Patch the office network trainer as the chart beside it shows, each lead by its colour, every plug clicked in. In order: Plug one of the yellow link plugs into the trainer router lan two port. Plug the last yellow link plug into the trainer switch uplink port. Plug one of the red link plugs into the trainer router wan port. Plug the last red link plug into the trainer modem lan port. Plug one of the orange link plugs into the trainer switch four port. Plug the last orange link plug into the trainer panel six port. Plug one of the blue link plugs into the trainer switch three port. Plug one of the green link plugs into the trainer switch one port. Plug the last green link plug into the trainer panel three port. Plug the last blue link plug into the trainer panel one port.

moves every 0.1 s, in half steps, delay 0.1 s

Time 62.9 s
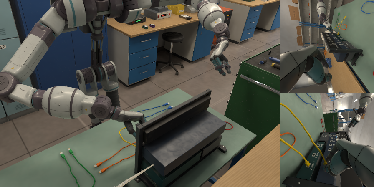C535 R514696440554561442577492563000t522544653i525572655m509556579e355648464 L625647522545564438578506563012t522465653i523419655m509446593e592579674

R504502493i505471487m500500499
R507502492m500500499
R509502489t503528489
R511502486
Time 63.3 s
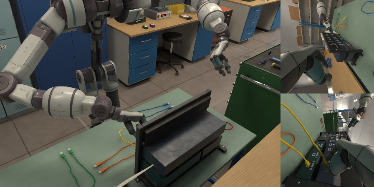C535 R515696439554561442577492563000t522544653i525572655m509556579e355648464 L625647522545564438578506563012t522465653i523419655m509446593e592579674

R511500486
R513500482500500500500
R514502480
R515502479
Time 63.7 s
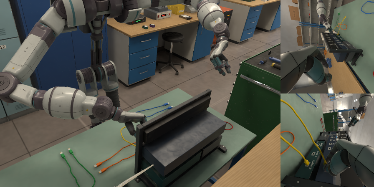C535 R516695437554562442577492563000t522544653i525571655m509556579e357647463 L625646522545564438578506563012t522465653i523419655m509446593e592579674

R512502484
hold
hold
hold
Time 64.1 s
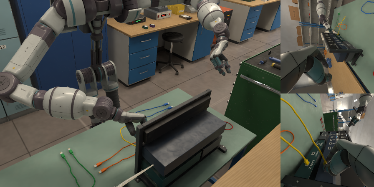C535 R516695437553562443577492563000t523544653i525571655m509556579e357647462 L625646523545564438578506563012t522465653i523419655m509446593e592579674

R506502490
R503502495
R500502500
R495502504
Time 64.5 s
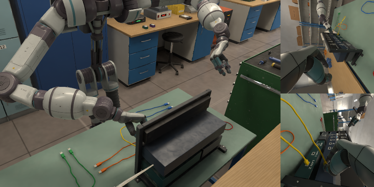C535 R516695438553562442577492563000t522544653i525571655m509556579e356647463 L625647522545564438578506563012t522465653i523419655m509446593e592579674

hold
Rt503526490i504473489
Rt503523492i504476491
Rt502518494i501480492m500500499
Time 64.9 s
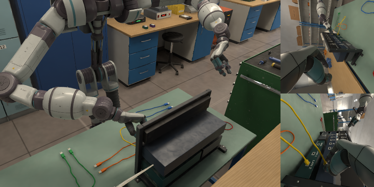C535 R516695437554561442578491563000t522544653i530571656m509556579e356647463 L625647522545564438578506563012t522465653i523419655m509446593e592579674

Rt502521492i498477490
Rt505524491i503474489
Rt506527490i505472488
Rt504522492i502478491 L499502502500502500500
